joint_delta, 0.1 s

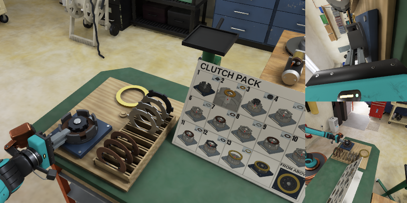R joints -46 -13 133 -109 46 34, 570 301 965, 99 3 -14, -14 -1 -99, 9. Base. Camera 239 -284 1629, 62 44 -65, 57 -82 -1

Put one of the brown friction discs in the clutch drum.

R476476503554510449507
